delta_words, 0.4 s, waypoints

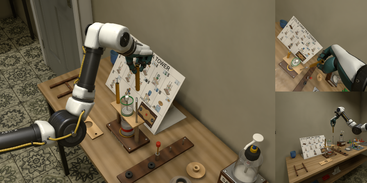R 0 726 920, 4 100 3, 64 -4 76, 6, tips 14 34 124, 23 55 125, 5 56 125, -10 43 56, -22 42 51. Base. Camera 1148, 0 67 74, 100 0 0

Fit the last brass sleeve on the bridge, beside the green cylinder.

R left 1 down 27 close 6t499517494i498492497m501488494r500499500l500500500 B500500500
